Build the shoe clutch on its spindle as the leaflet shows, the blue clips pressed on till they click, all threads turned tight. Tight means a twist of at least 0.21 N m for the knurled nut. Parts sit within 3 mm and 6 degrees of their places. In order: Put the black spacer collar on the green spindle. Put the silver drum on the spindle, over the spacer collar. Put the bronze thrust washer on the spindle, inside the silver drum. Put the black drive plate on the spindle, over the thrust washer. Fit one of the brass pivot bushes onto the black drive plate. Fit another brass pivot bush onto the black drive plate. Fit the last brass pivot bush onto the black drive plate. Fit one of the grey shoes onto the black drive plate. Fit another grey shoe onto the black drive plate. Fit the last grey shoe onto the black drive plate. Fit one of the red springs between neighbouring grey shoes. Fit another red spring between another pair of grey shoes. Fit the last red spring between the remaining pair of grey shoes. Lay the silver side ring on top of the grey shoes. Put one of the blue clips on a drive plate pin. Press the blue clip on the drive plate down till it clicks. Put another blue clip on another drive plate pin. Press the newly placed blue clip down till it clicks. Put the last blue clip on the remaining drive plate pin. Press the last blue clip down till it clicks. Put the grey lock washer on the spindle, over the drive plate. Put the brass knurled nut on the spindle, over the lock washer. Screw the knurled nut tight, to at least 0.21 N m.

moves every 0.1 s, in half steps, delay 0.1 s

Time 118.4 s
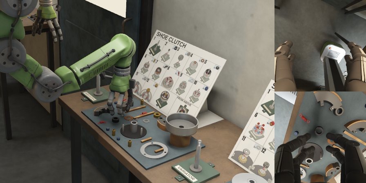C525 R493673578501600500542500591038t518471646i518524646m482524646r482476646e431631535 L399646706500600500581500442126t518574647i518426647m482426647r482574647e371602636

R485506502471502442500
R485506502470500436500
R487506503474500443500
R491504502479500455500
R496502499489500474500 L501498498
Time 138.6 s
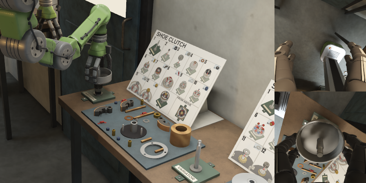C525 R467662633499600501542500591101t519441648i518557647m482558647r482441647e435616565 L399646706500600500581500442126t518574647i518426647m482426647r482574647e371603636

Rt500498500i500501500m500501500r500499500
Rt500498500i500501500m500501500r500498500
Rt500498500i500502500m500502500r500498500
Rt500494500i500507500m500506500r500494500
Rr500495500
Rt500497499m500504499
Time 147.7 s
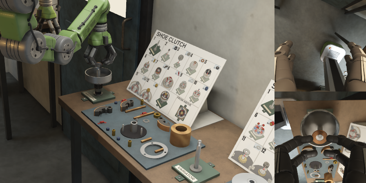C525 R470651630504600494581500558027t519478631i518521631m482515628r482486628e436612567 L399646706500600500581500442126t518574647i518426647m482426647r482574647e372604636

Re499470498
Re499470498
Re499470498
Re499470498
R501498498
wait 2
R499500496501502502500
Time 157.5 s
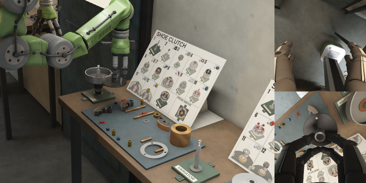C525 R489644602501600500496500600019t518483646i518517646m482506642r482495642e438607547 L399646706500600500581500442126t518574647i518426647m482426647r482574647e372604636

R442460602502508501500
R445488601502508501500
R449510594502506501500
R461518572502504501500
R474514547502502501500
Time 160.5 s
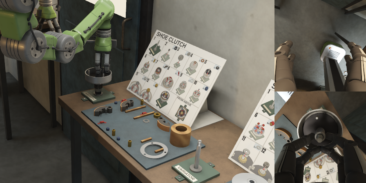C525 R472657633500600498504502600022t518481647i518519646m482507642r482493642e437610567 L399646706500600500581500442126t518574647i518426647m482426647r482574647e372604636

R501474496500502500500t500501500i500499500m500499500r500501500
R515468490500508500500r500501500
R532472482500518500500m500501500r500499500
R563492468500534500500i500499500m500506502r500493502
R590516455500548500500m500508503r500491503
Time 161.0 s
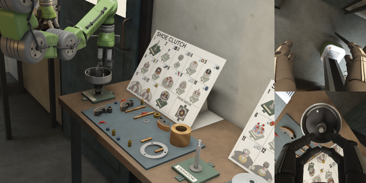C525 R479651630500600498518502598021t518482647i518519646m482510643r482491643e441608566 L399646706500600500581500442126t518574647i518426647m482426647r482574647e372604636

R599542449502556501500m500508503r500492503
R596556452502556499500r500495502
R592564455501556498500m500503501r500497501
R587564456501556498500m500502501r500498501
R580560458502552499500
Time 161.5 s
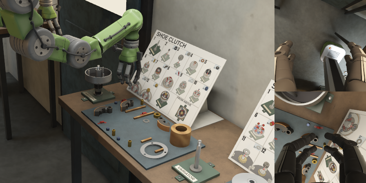C525 R504665618499600499564502577021t518482647i518518646m482518646r482483646e452613563 L399646706500600500581500442126t518574647i518426647m482426647r482574647e372604636

R571552462503544497500
R554538471501534496500
R535526481501522498500
R515512490501510498500
R504502495
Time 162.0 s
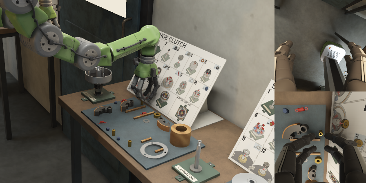C525 R517675612499600500582501558021t518482647i518518646m482518647r482482647e458613562 L399646706500600500581500442126t518574647i518426647m482426647r482574647e372604636

hold
hold
R499504498
R501508496502502499500
R501514496
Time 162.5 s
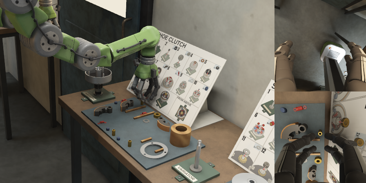C525 R517676612500600500582500557021t518482647i518518646m482518647r482482647e458614561 L399646706500600500581500442126t518574647i518426647m482426647r482574647e372604636

R499518496t500503500i500498500m500497500r500503500
R499520498t500505500i500496500m500495500r500505500
R499518498t500505500m500495500r500505500
Rt500505500i500496500m500495500r500505500
R499502498t500505500i500496500m500495500r500505500
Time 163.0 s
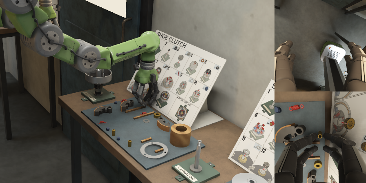C525 R517680612500600500582500557012t518487647i518515646m482514647r482486647e458615561 L399646706500600500581500442126t518574647i518426647m482426647r482574647e372604636

Rt500505500i500496500m500495500r500505500
Rt500500499i500501500m500495500r500506500
Rm500495500r500506500
Rt500504499i500496499m500498499r500502499
Rt500508498i500490497m500494496r500506496
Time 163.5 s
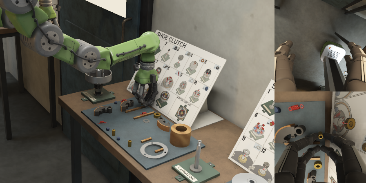C525 R517680612500600501582499557010t518489646i518515647m482507647r482493647e458615561 L399646706500600500581500442126t518574647i518426647m482426647r482574647e372604636

Rt500510497i500486495m500489494r500511494
Rt500510496i500485494m500488494r500512494
hold
hold
R499490498
R497478497
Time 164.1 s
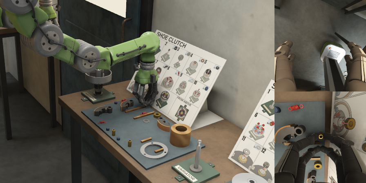C525 R517680612500600501582499557006t518491647i518513647m482506645r482495646e458615561 L399646706500600500581500442126t518574647i518426647m482426647r482574647e372604636

R488464499
R474454503
R450442509
R427434515
R415430516
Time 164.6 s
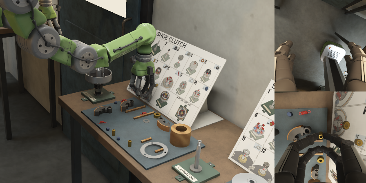C525 R510669614501600501582499557006t518491647i518513647m482506645r482495646e452616560 L399646706500600500581500442126t518574647i518426647m482426647r482574647e372604636

R412430517
R412432517
R412436519
R412452517
R417472514499502504500
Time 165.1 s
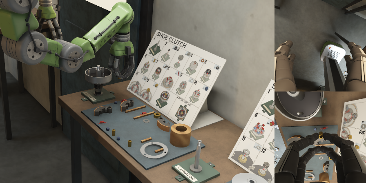C525 R489653618501600501582498557006t518491647i518513647m482506645r482495646e443615559 L399646706500600500581500442126t518574647i518426647m482426647r482574647e372604636

R435488511
R456496508
R479500502
R492500498500500500500
Re497472495
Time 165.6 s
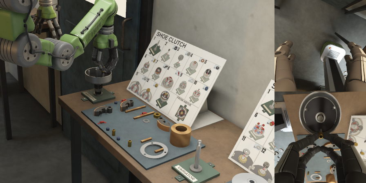C525 R475649621500600501583499556006t518491647i518513647m482506645r482495646e437614559 L399646706500600500581500442126t518574647i518426647m482426647r482574647e372604636

Re497472497
R501498498
hold
hold
R501502498
R502506499502500501500
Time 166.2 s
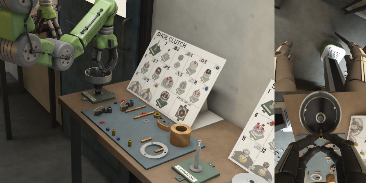C525 R475649621500600501583499556006t518491647i518513647m482506645r482495646e437614559 L399646706500600500581500442126t518574647i518426647m482426647r482574647e372604636

R502512499
R501518498e502508499
R501522496e499506498
R499522496
R499522498
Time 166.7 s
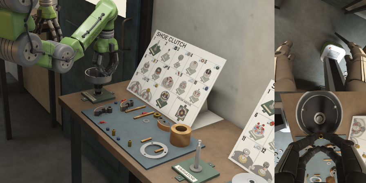C525 R475655621500600501583500556006t518491647i518513647m482506645r482495646e437616558 L399646706500600500581500442126t518574647i518426647m482426647r482574647e372604636

R499518498
R499510498
hold
hold
R499502496t500508496i500490496m500492496r500508496
R499504496t500503499i500496499m500497499r500503499
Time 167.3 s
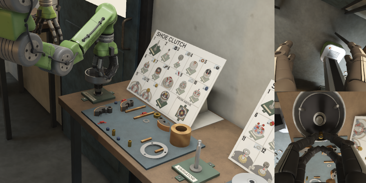C525 R475657622500600501583499556006t518491647i518513647m482506645r482495646e436618558 L399646706500600500581500442126t518574647i518426647m482426647r482574647e372604636

Rt500499500i500501500m500501500r500499500
R501498498t500498500i500501500m500501500r500499500
R501484498t500498500i500501500m500502500r500498500
R500474494t500501500i500499500m500499500r500501500
R503474476500492500500t500498500i500502500m500502500r500498500
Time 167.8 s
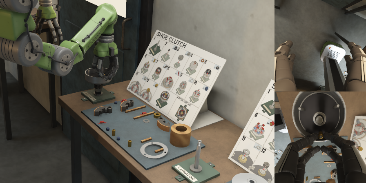C525 R475657622500600501583499556011t518489647i518515647m482508646r482493646e436618558 L399646706500600500581500442126t518574647i518426647m482426647r482574647e372604636

R509486455500484500500t500493500i500507500m500509500r500490500
R518506422500472500500i500505500
R526528393498462499500i500502500m500508501
R530538380498458499500r500496501
R528540379498458499500
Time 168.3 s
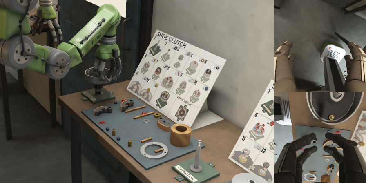C525 R479656607500600501571499571022t518482647i518520647m482516646r482484646e434618548 L399646706500600500581500442126t518574647i518426647m482426647r482574647e372604636

R528540379498456499500
R527540381498456499500i500499500
R529540381498456499500
R529540381498458499500
R526538387498460499500
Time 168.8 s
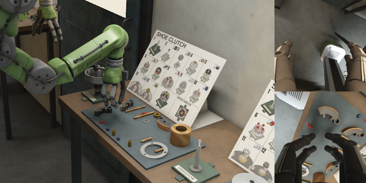C525 R486667576500600501538499592021t518482647i518519647m482518647r482482647e426623531 L399646706500600500581500442126t518574647i518426647m482426647r482574647e372604637

R522534398498464499500
R518526422498472499500
R513518447498480499500
R506508473
hold
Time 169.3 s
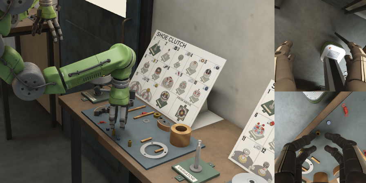C525 R492674553499600501510499599021t518482647i518518647m482518647r482482647e421624526 L399646706500600500581500442126t518574647i518426647m482426647r482574647e372604637

hold
hold
hold
R499504502
R498510506499498498500
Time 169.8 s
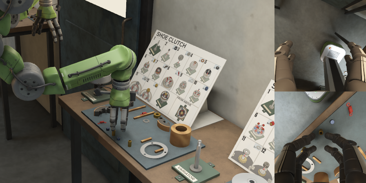C525 R492675552500600500509500600021t518482647i518518647m482518647r482482647e421624526 L399646706500600500581500442126t518574647i518426647m482426647r482574647e372604637

R499514504
R498518499500500500500t500504500i500496500m500497500r500503500
R499520498t500506500i500494500m500495500r500506500
R499518498t500506500i500494500m500495500
R501510498t500506500i500494500m500495500r500506500
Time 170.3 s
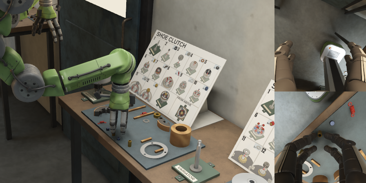C525 R492679553500600500509500600012t518486647i518514647m482515647r482486647e421626526 L399646706500600500581500442126t518574647i518426647m482426647r482574647e372604637

Rt500506500i500494500m500495500r500506500e496478499
Rt500500499i500499500m500495500r500506500
R496500499t500499499i500499499m500495500r500506500
Rm500495500
Rt500504499i500494498m500497499r500503499
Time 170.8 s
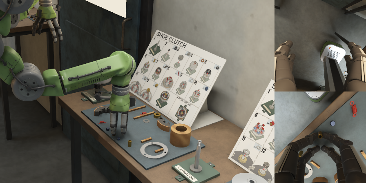C525 R492680553500600500509500600010t518488647i518513648m482509647r482493647e421625526 L399646706500600500581500442126t518574647i518426647m482426647r482574647e372604637

Rt500508498i500489496m500493496r500507496
Rt500511496i500484494m500489494r500512493
Rt500511495i500484493m500488494r500512493
hold
hold
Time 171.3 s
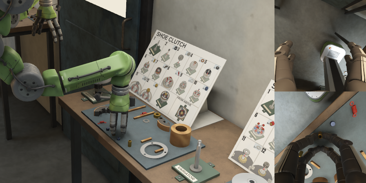C525 R492680553500600500509500600006t518489647i518511647m482507646r482495646e420625526 L399646706500600500581500442126t518574647i518426647m482426647r482574647e372604637

R501490498t500510496
R499480502
R496466515500494500500
R492456537500488500500
R487450569500478500500
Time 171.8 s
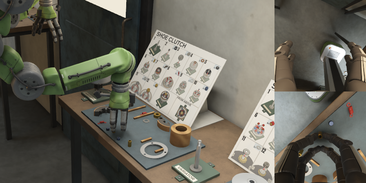C525 R492676554500600500507500600006t518489647i518511647m482506646r482495646e421624526 L399646706500600500581500442126t518574647i518426647m482426647r482574647e372604637

R481448598500468500500
R477448612500464500500
R476448614502464501500
R477446612502464501500
R477446612502464501500
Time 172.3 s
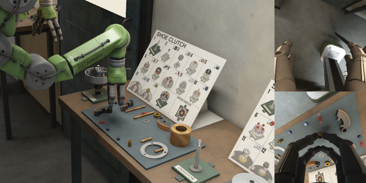C525 R487663579501600499481501598006t518489647i518511647m482506646r482495646e427618533 L399646706500600500581500442126t518574647i518426647m482426647r482574647e372604637

R477446612502464501500
R479448612502464501500
R479448612502464501500
R476454614502464501500
R476468616502464501500
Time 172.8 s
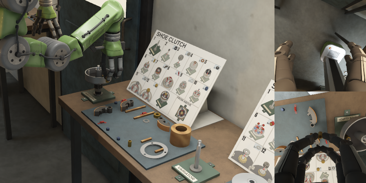C525 R481650609501600499450501586006t518489647i518511647m482506646r482495646e436609551 L399646706500600500581500442126t518574647i518426647m482426647r482574647e372604636

R477486618502464501500e520454585 Le501502502
R479504612502466501500
R480518600504470501500
R485520575504476501500
R493512548504484499500
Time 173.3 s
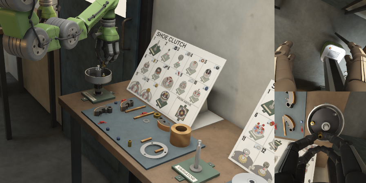C525 R475648641500600499424501565006t518489647i518511647m482506646r482495646e441598575 L399646706500600500581500442126t518574647i518426647m482426647r482574647e372605636

R497506520
hold
R501500496
hold
hold
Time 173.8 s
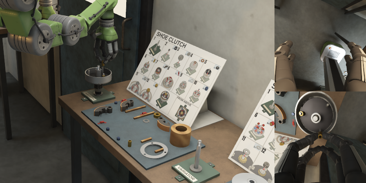C525 R474649646500600500421500561006t518489647i518511647m482506646r482495646e441598577 L399646706500600500581500442126t518574647i518426647m482426647r482574647e372604636

R499502498498500501500
R499506498496500501500
R499512498496500501500
R499518496
R499520496
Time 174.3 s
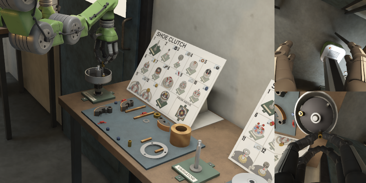C525 R474652646500600497421501561006t518489647i518511647m482506646r482495646e441598578 L399646706500600500581500442126t518574647i518426647m482426647r482574647e372604636

R499522496
R499522498t500511495i500485494
R501520498
R499512498
hold
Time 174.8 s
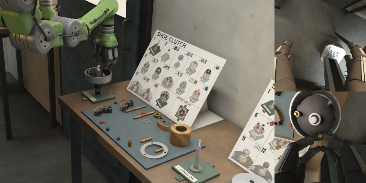C525 R474657646500600497421501561006t518490647i518512647m482506646r482495646e441600578 L399646706500600500581500442126t518574647i518426647m482426647r482574647e372604636

hold
hold
R501500496t500505498i500492498m500494498r500506498
R501502496t500499500i500499500m500499500r500501500
Ri500501500m500501500r500499500
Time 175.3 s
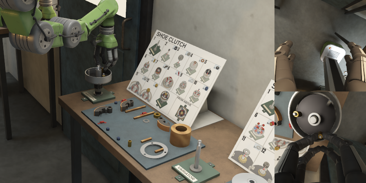C525 R474658646500600497421501561007t518490647i518512647m482507646r482495646e441600578 L399646706500600500581500442126t518574647i518426647m482426647r482574647e372604636

R499498498t500499500i500502500m500502500r500499500
R499486498t500499499i500503499m500502499r500498499
R499470496t500501499i500500499m500499499r500501499
R501450488t500496500i500505500m500506500r500494500
R508438473t500494500i500506500m500509501r500490501
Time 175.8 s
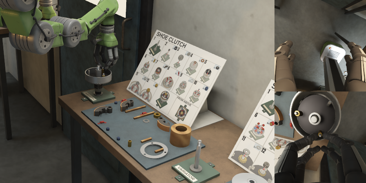C525 R474655646500600498421501561011t518487646i518514647m482509646r482493646e441599578 L399646706500600500581500442126t518574647i518426647m482426647r482574647e372604636

R518446435500498500500i500505500r500490501
R530464394m500505500
R534480372i500500499r500497500
R537492369500498500500r500498500
R536512371
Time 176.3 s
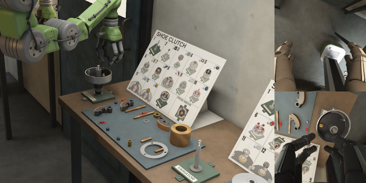C525 R480644624500600499420501560022t518481646i518519646m482518646r482482647e439600559 L399646706500600500581500442126t518574647i518426647m482426647r482574647e372604636

R535530375
R535542377
R535548377498498501500
R535550377500498500500
R532550378500498500500
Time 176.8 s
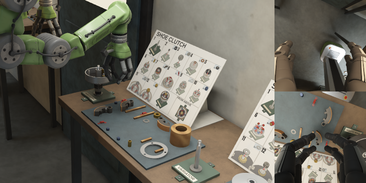C525 R490653592500600499419500559021t518481646i518518646m482518646r482481647e434608540 L399646706500600500581500442126t518574647i518426647m482426647r482574647e372604637

R532550378
R532550378
R534550379
R533548381501498498500
R530546386
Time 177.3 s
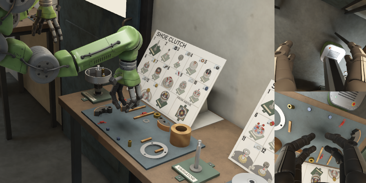C525 R498664564499600500419500559021t518481646i518518646m482518646r482481647e430613531 L399646706500600500581500442126t518574647i518426647m482426647r482574647e372604637

R527542395
R523532419
R516522444498498499500
R508512471
R501504490
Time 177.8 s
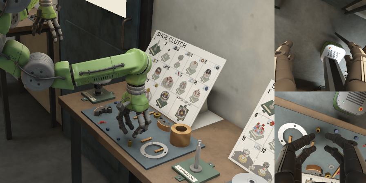C525 R505674540500600500418499557021t518481646i518518646m482518646r482481647e430616526 L399646706500600500581500442126t518574647i518426647m482426647r482574647e372604637

hold
hold
hold
hold
R496504499500502500500e500514500
